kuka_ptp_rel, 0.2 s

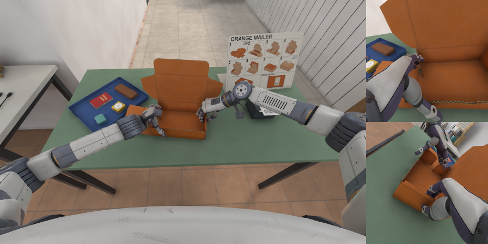R joints 63 42 -83 85 109 -48 -59, 542 -106 831, 1 12 -99, 10 99 13, 4, tips 16 38 123, 23 57 124, 6 57 123, -10 43 56, -22 42 51. L joints 34 44 -62 114 14 -57 93, 529 100 833, 16 -47 -87, -97 -23 -5, 96, tips 15 28 114, 23 -122 113, 1 -125 114, -12 -117 115, -28 -114 95. Torso joints 703. Base. Head 0 55. Camera 119 0 1404, 58 0 -81, 0 -100 0

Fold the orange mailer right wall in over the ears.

R: PTP_REL {A1 -0.63, A2 -0.18, A3 0.11, A4 -0.59, A5 0.07, A6 0.18, A7 -0.75}
R: GRIP(0.0)
